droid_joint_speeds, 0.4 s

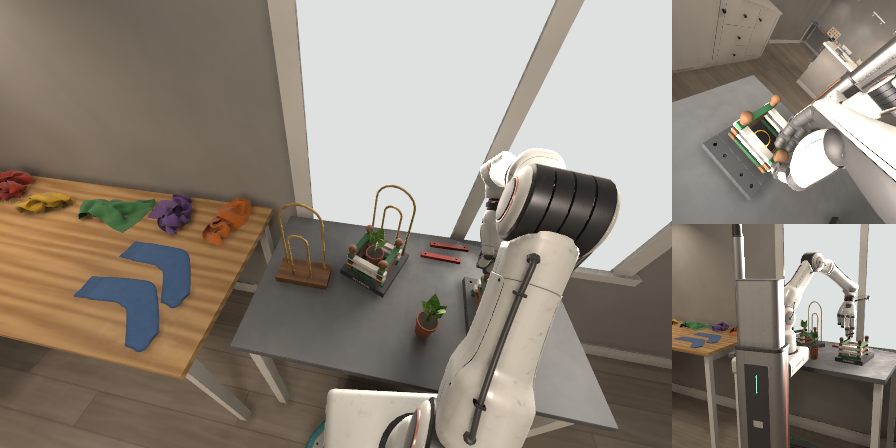R joints 23 36 83 -54 116 118, 496 -275 144, 0 1 -100, -100 -7 0, 28, tips 21 43 176, 34 91 178, 8 94 177, -14 58 83, -31 58 77. Torso joints 502. Base. Camera 24 159 792, 71 3 -70, 4 -100 0

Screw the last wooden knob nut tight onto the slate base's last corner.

[-0.24, -0.48, 0.76, -0.23, -1.08, -0.51, 0.79, 0.000, 0.000, 0.000, 0.000, 0.000, 0.000, 0.000, 0.000, 0.000, -0.003, 0.003, 0.015, -0.001, -0.001, 0.008, 0.000, 0.000, 0.000, 0.000]
